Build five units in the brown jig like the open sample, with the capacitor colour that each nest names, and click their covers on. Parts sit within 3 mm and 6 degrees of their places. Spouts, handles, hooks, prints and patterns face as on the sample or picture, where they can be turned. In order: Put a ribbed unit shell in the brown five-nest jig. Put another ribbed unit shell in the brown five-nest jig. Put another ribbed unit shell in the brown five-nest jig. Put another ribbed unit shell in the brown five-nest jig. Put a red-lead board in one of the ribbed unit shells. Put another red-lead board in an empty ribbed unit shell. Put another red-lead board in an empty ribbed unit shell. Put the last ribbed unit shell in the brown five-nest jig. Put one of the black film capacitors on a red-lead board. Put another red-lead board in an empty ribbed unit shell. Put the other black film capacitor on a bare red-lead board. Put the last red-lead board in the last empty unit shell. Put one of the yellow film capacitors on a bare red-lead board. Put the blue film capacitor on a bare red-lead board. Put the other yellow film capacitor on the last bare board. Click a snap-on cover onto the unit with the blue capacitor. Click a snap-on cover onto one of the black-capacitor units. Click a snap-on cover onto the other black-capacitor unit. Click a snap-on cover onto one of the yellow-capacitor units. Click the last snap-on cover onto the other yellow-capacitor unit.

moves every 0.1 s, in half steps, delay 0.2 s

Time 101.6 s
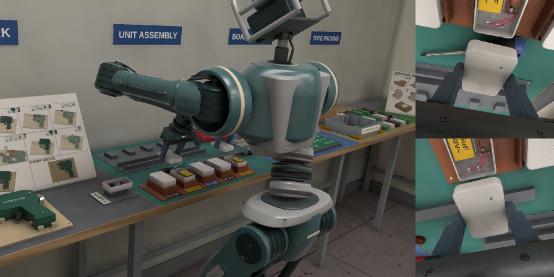C519 R528642652483597519429501430053e604569670 L480643605474592531424500435053e437566548

R534502463500502500500 L533510464500494500500
R518500481499502498500 L518506481500496500500
R507500492 L507504492
hold
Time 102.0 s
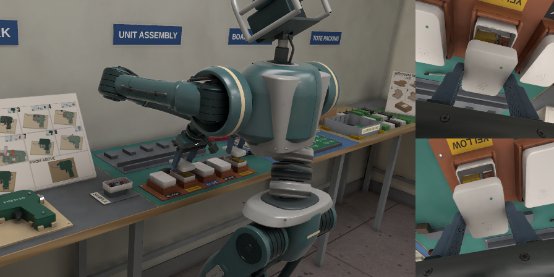C519 R537643642483597519428501431053e609570669 L489644595472591530427500431053e439569551

hold
R503514500497500505500 L503508500495500504500
R506526501492500509500 L506514501491500507500
R506528501490500510500 L506518501489500509500
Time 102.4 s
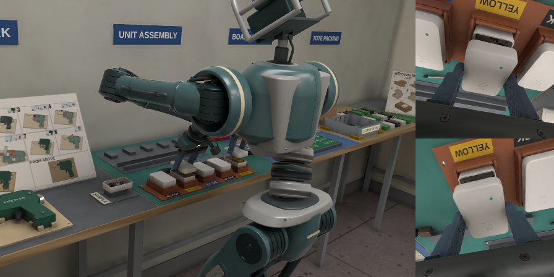C519 R537644642482597518428499431053e610571669 L489645595471591528428499431053e440570552

R503520500492500509500 L502518499492500509500
R500512500 L499516498
R499508498 L497510500498500501500
R494506499 L494504499
